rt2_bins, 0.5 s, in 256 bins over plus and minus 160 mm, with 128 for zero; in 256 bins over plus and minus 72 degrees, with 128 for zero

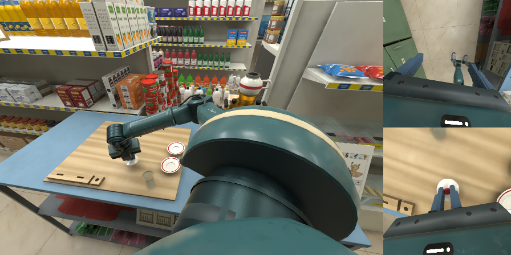R 519 -342 870, 26 -23 -94, -67 -74 0, 14. L 452 370 1133, 0 0 -100, 0 -100 0, 110. Base. Head -63 38. Camera 69 -77 1388, 36 -70 -62, -89 -46 0

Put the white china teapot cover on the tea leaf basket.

0 76 69 184 128 128 128 233 128 128 128 128 128 128 0 128 128 128 128 128
